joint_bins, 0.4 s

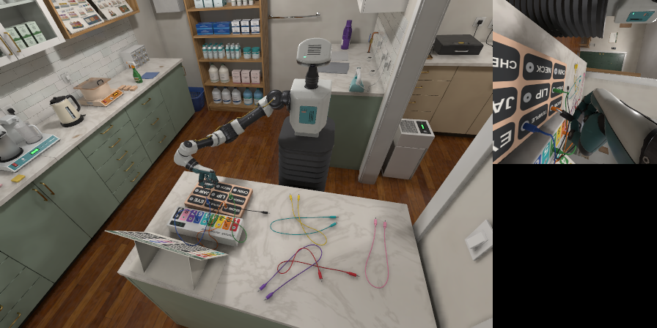R joints 39 51 66 104 -103 -139, 516 -425 1007, 67 41 -62, -52 86 0, 0, tips 17 38 106, 19 53 109, 7 45 63, -10 43 56, -22 42 51. Torso joints 366. Base. Camera 1199 54 1898, -68 -27 -68, -28 95 -9

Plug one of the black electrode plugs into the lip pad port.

127 128 129 129 129 129 0 128 128 128 128 128 128 128 128 128 128 128 128 128 128 128 128 128 128 128
